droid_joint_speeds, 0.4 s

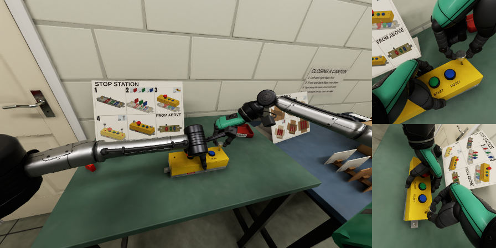R joints 84 88 -71 111 113 -64 -38, 450 -316 978, 1 0 -100, 54 84 1, 7, tips 16 32 124, 16 62 125, 6 45 63, -10 43 55, -22 42 50. L joints 97 -2 -95 91 51 -70 98, 448 -231 925, -5 -27 -96, -99 15 1, 68, tips 16 -5 125, 21 -88 125, 4 -88 125, -13 -87 122, -28 -88 109. Torso joints 227. Base. Camera 151 -34 1299, 78 -33 -53, -36 -93 5

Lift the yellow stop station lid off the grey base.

[0.00, 0.00, 0.00, 0.00, 0.01, 0.00, -0.01, 1.00, 0.000, 0.000, 0.000, 0.000, 0.000, 0.000, 0.000, 0.000, 0.000, 0.000, 0.000, 0.000, 0.000, 0.000, 0.000, 0.01, 0.05, 0.06, 0.04, 0.02, 0.03, -0.03, 0.44, -0.003, 0.010, 0.003, 0.001, -0.006, 0.000, 0.000, 0.000, 0.000, 0.000, 0.000, 0.000, 0.000, 0.000, 0.000, 0.000, 0.000, 0.000, 0.000]
